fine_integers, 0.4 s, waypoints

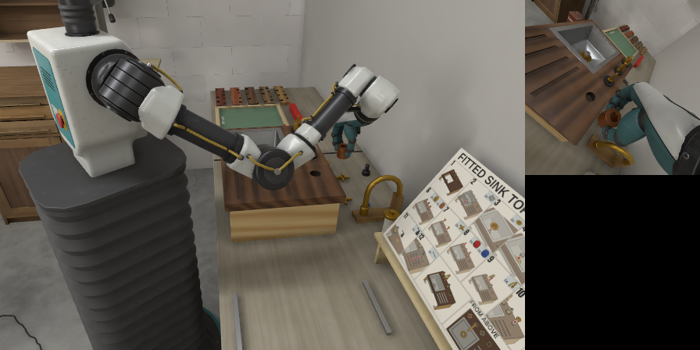R 537 -318 279, 2 0 -100, 34 94 0, 28, tips 14 24 124, 24 67 125, 6 67 125, -10 43 56, -22 42 51. Base. Camera -246 -892 786, 54 65 -54, 77 -64 1
53654,-31848,27851,5447,30779,30,2790,1405,2375,12397,2363,6654,12509,635,6676,12493,-997,4282,5604,-2196,4215,5073,0,0,0

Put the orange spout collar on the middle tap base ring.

54371,-30894,27842,5432,30821,-102,1310,1600,4354,11888,2213,5669,12222,608,5749,12164,-1014,4267,5593,-2127,4132,5138,1950,3681,1322
